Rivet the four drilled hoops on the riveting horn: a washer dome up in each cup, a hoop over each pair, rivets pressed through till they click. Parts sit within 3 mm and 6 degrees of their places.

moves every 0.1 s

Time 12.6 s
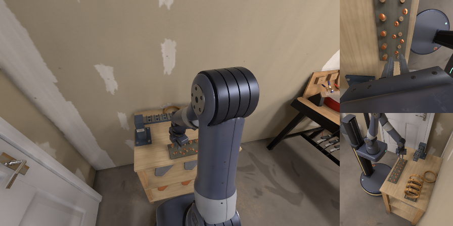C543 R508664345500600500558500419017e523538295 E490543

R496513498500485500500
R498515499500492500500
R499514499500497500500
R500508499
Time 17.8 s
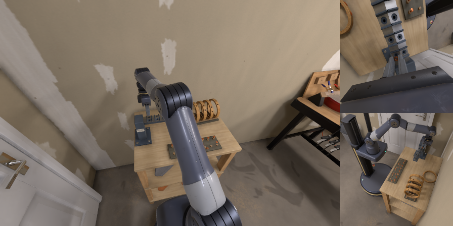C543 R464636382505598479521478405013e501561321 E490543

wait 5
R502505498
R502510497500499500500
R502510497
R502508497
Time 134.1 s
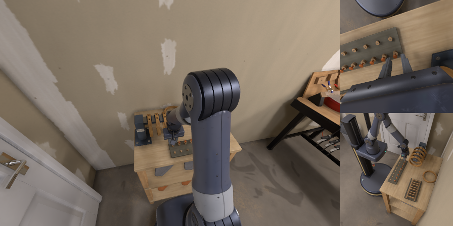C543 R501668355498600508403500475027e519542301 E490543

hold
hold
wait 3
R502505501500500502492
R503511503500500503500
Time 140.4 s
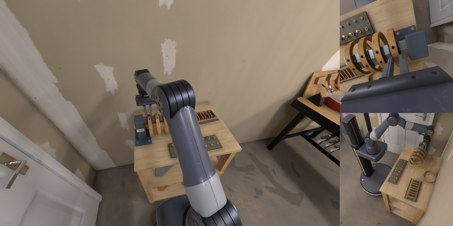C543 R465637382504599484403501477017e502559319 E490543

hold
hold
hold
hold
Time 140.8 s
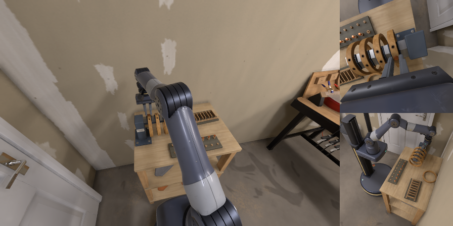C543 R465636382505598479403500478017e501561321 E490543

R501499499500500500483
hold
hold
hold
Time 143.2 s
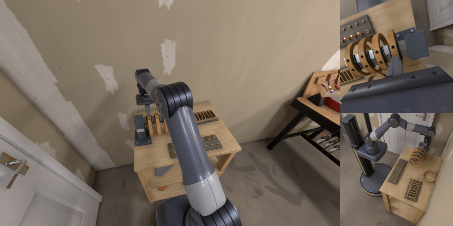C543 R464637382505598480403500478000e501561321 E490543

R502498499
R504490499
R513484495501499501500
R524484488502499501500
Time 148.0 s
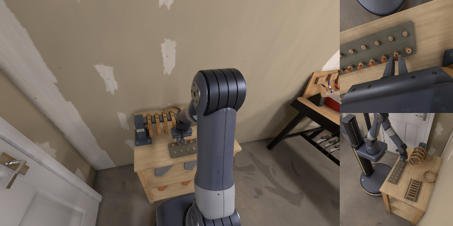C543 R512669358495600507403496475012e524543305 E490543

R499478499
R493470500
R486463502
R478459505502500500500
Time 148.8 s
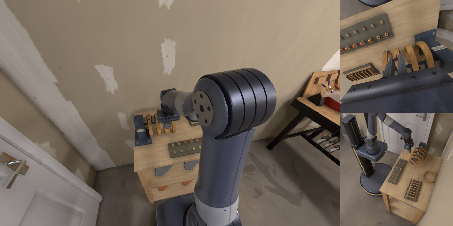C543 R493640363494598518403499477012e523535286 E490543

R459466512511500502500
R457470514509500502500
R458476515506501501500
R464487514504500501500
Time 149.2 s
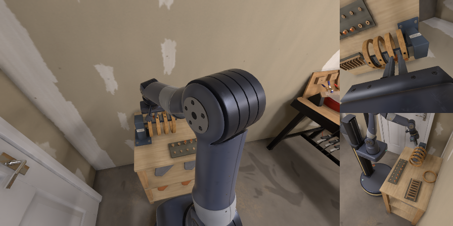C543 R474627368493595531403500478012e518535284 E490543

R474497511
R486506508
R495511505500500500500
R500508502
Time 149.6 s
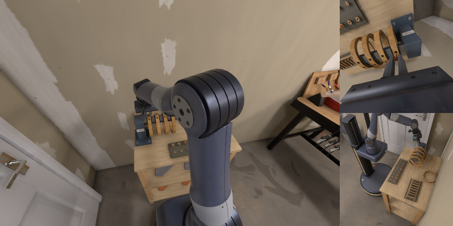C543 R466629372492594532403500477012e514537288 E490543

hold
hold
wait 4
R502499500
hold
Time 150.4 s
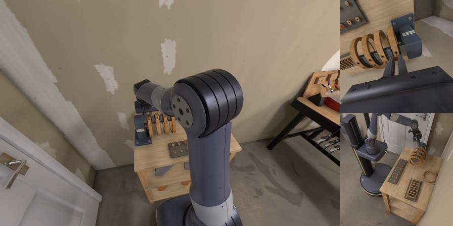C543 R467629372492594532403500477012e514537289 E490543

hold
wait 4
R501503500500501499500
R500507501500501498500
R500510502500501497500
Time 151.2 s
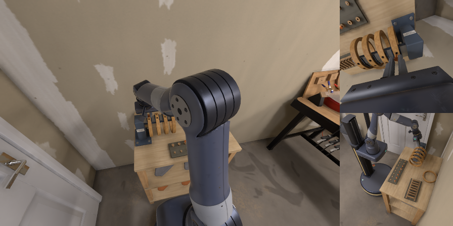C543 R467631373494595532402502478012e513538290 E490543

R500511503
R500511502501500499500
R500510502
R500509501500500500500
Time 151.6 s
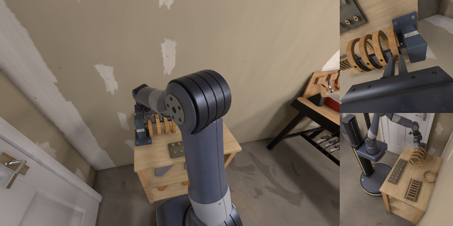C543 R466636374496594533402504478012e511539293 E490543

R501507501
R501503501
hold
hold
hold
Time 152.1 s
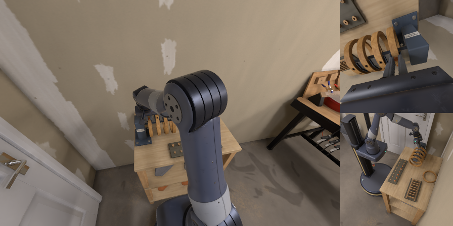C543 R466638374496594533402504478012e510540294 E490543

R501500500500500500510
R501500500500500500505
hold
hold
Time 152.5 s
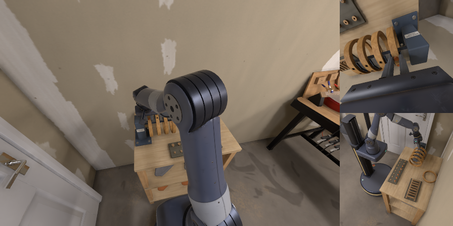C543 R466638374497595533402504478017e510540294 E490543

R501498499497500500500
R501496498490499501500
R501495498489499502500
hold
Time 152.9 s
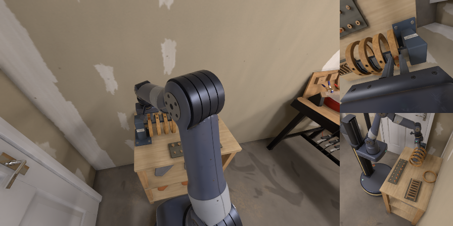C543 R466636374495598521403500477017e510541296 E490543

hold
R500499500500500500500
hold
hold
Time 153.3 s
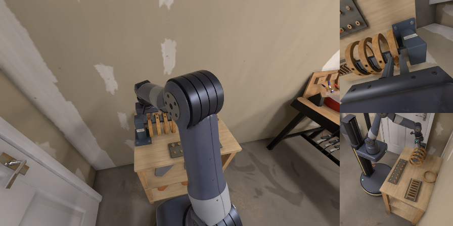C543 R466636374495598521403500477017e510541297 E490543

R502499499500500500483
hold
hold
hold
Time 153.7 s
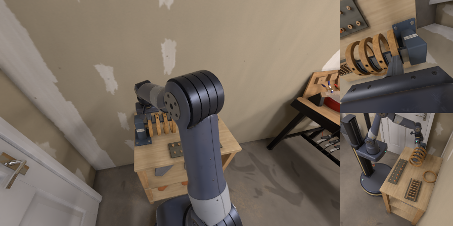C543 R466636374495598521403500477000e510541297 E490543

hold
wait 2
R500500499
R500501500
R501503500
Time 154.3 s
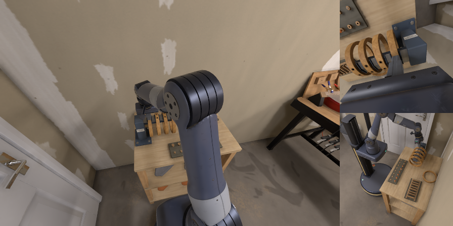C543 R466637374495598521403500477000e510541297 E490543

R501503500
hold
hold
R501505500
R501507501
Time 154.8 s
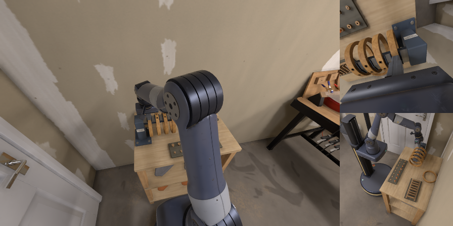C543 R466637374495598522403500477000e510542297 E490543

R501511502
R501514502
R501516503
R501518503
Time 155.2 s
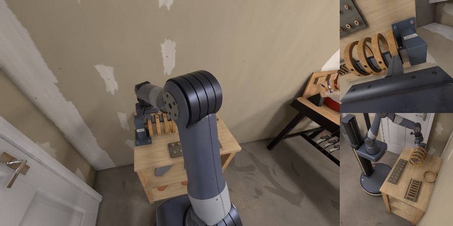C543 R466637375494597522403500477000e509542298 E490543

R501519503
hold
hold
R501513502498500499519
R502506500
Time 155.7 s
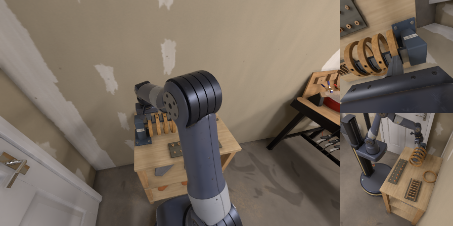C543 R466637375495597522403500477000e509542298 E490543

R504497498
R509489495
R522486491
R536491487
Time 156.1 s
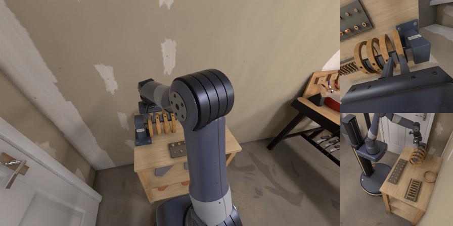C543 R473633372495598521403500477019e513539294 E490543

R545501486499500500500
R550508486496500499500
R552514487494500499500
R552519487492499498500
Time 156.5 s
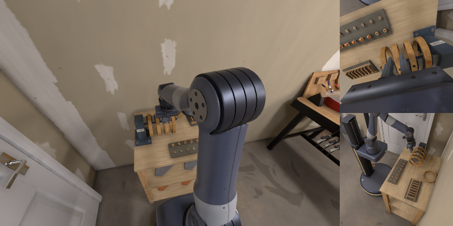C543 R495638366496599514403499477019e521536289 E490543

R549524488492499498500
R546528489492500498500
R543533490492500498500
R538536491494499498500
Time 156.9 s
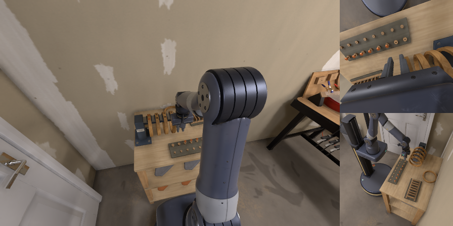C543 R514651362498600502403499476019e526538295 E490543

R530540493496499498500
R520540495
R510531497
R503519499
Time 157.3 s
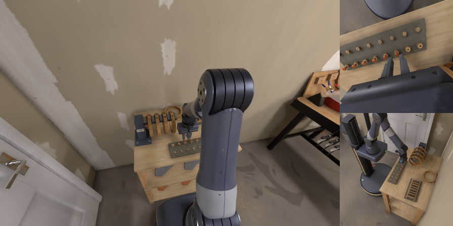C543 R521666360500600500403500475019e528542305 E490543

R500509499
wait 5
R500500500
hold
hold
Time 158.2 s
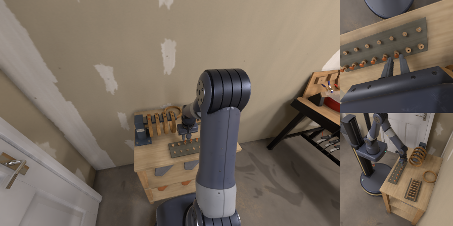C543 R521668361500600500403500475019e527543306 E490543

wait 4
R500502499499500500500
R500505500498500499500
R500508500497500498500
R500510500497500498500
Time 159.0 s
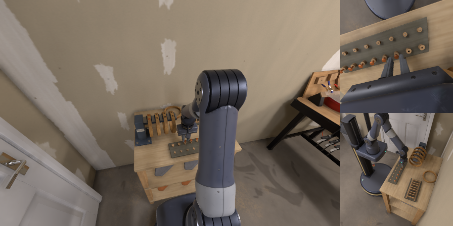C543 R521670361502600497403501475019e527545309 E490543

R500509500498500499500
R500506500
hold
hold
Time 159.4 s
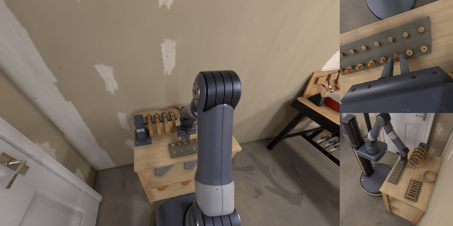C543 R521673361503600495403501475019e526547312 E490543

hold
R500500499500500500481
hold
hold
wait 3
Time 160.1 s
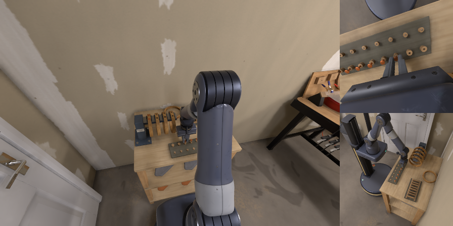C543 R521673361503600495403501475012e526547312 E490543

R501494499
R501487499
R501482498
R500478499
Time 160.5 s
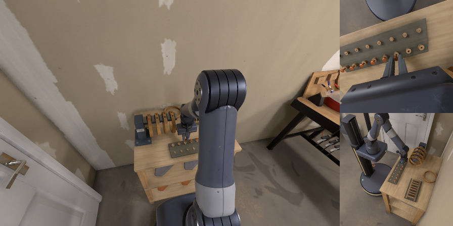C543 R521667360503600495403501475012e526545308 E490543

R498470500499500500500
R495461502
R489455506497501500500
R482454510496501499500
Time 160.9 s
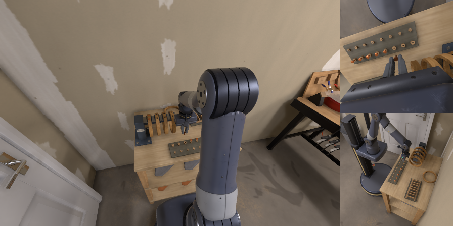C543 R517649363503600492403501476012e526540300 E490543

R476457515496500499500
R470460518496500500500
R467466521496501500500
R464469524496501500500
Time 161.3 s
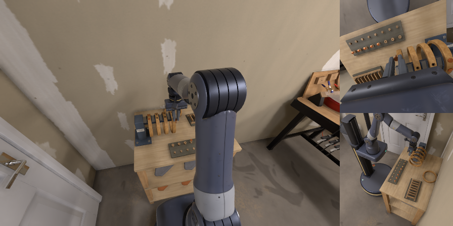C543 R503632371504599486403501477012e522541302 E490543

R461475525496500500500
R459479525496500500500
R458484526496500500500
R459490525496500500500
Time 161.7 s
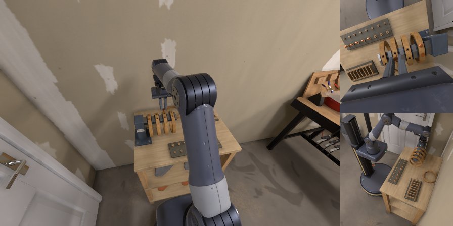C543 R487624381505598481403500477012e513550313 E490543

R465499520
R475508513
R487512505
R497513500
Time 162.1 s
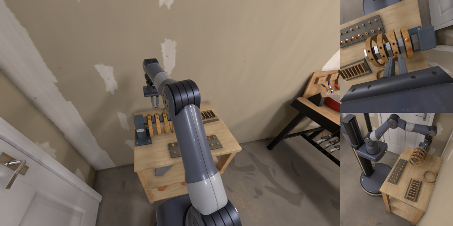C543 R475627386505598479403500477012e506559321 E490543

R500508498
R501502499
hold
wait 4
R502499498
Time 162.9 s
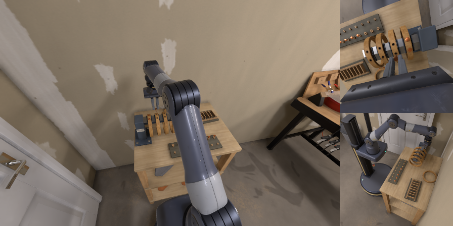C543 R475629386505598479403500477012e506559321 E490543

hold
R501499499
hold
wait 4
R502503498
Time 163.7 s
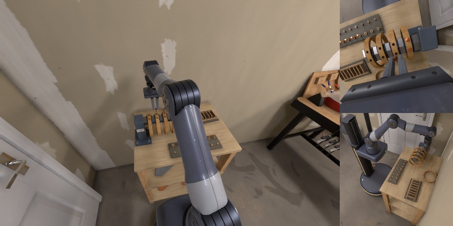C543 R475629386505598479403500477012e506559321 E490543

R502507498500501500500
R502510498
R502512497
R502512496
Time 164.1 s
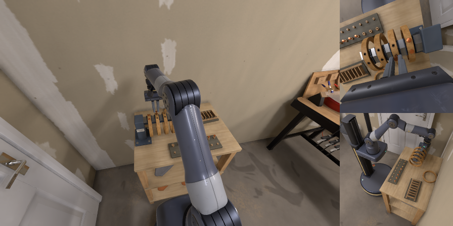C543 R476634385505598479402500478012e506559321 E490543

R502510496
R501508497
R501506498
R501504498
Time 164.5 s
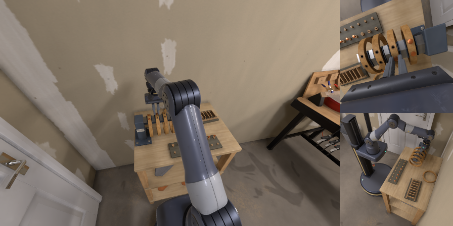C543 R476638385505598479402500478012e506559321 E490543

hold
hold
R501499499500500500510
R501499499500500500505
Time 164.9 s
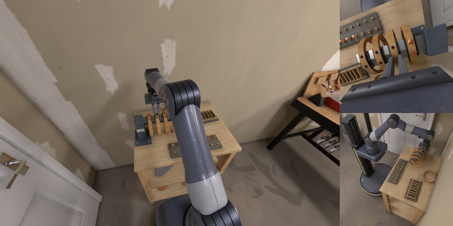C543 R476638385505598479402500478018e506559321 E490543

hold
hold
R501498499
R501495500
R500494500
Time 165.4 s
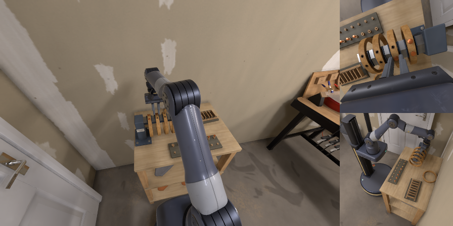C543 R476637385505598479402500478017e506559321 E490543

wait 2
R501499499
hold
R501499499500500500483
hold
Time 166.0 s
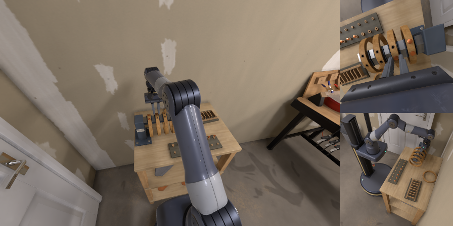C543 R476636385505598479402500478013e506559321 E490543

hold
hold
hold
hold
R501501499
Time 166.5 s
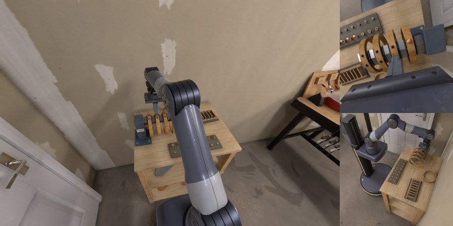C543 R476636385505598479402500478000e506559321 E490543

R501503498
hold
R501502498
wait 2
R502504498
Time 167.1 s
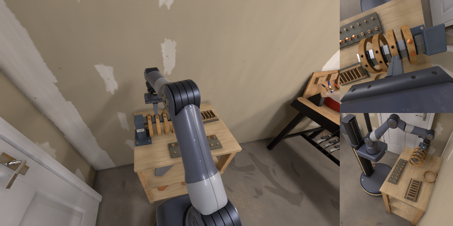C543 R476637385505598479402500478000e506559321 E490543

R502507497
R502510496
R502513496
R502516495
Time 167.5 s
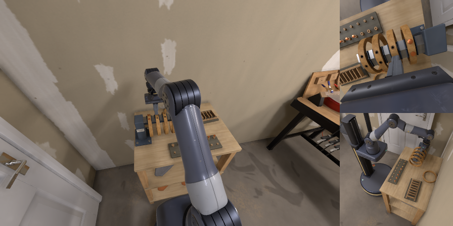C543 R476637385504598480402500478000e506559321 E490543

R502518495
hold
hold
R502512496498500499519
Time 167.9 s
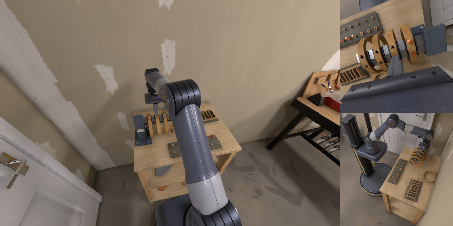C543 R476637385504598480402500478000e506559321 E490543

R502506498
R502498499
R506489499
R517482495501500500500
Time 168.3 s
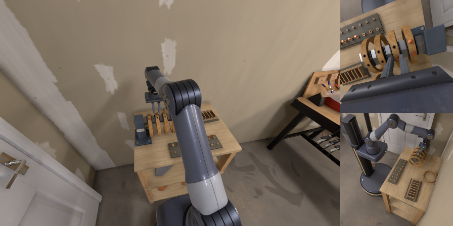C543 R478634384505598479403500478019e507559321 E490543

R529484490502499501500
R540492484503499501500
R547498480504500501500
R548504478505500501500
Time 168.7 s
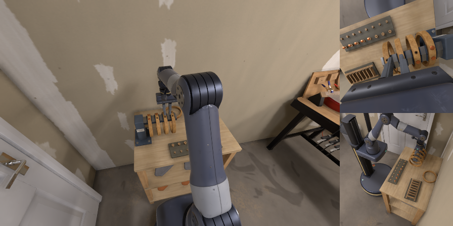C543 R493632379504598483403500477019e516548312 E490543

R547510479505500501500
R545515479505499500500
R545519479505499500500
R542523481505500501500
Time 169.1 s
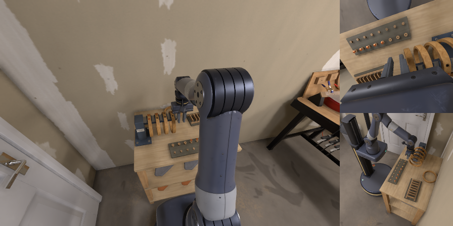C543 R515639370502600492403500476019e525541301 E490543

R538528483505500501500
R534535484505500501500
R528540487505500501500
R519542491504500500500
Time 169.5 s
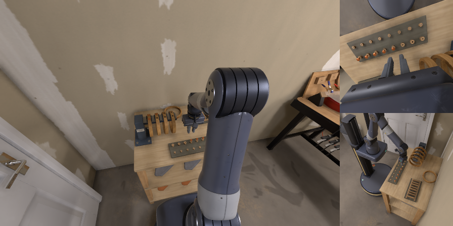C543 R528653364500600498403499476019e531540300 E490543

R512540494
R505530497
R502519499
R500508500
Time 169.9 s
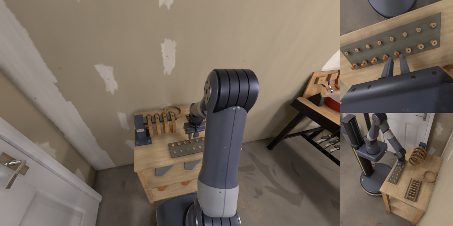C543 R531668363500600500403500476019e532544307 E490543

hold
hold
hold
hold
hold
R500500500
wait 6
R500502500499499500500
